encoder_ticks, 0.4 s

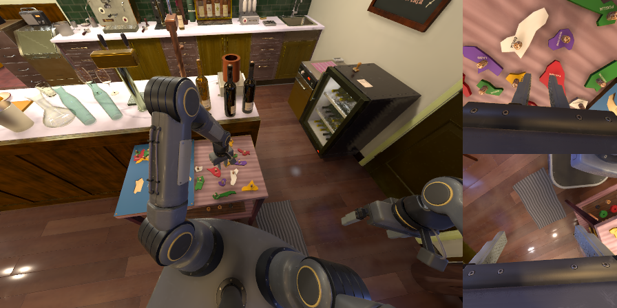R joints -5 -21 -16 126 -27 73 -2, 236 -330 287, 0 0 -100, 0 100 0, 110. L joints -16 45 -19 108 -14 31 64, 442 186 68, 0 1 -100, -76 65 1, 27. Torso joints 493. Base. Camera 42 20 766, 56 16 -81, 28 -96 0
1986,1805,1867,3486,1742,2874,2028,110,1868,2555,1832,3277,1887,2397,2772,27,493,0,0,2048

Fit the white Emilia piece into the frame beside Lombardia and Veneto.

1986,1805,1866,3486,1742,2874,2028,110,1778,2628,1820,3243,1955,2387,2933,27,493,0,0,2048
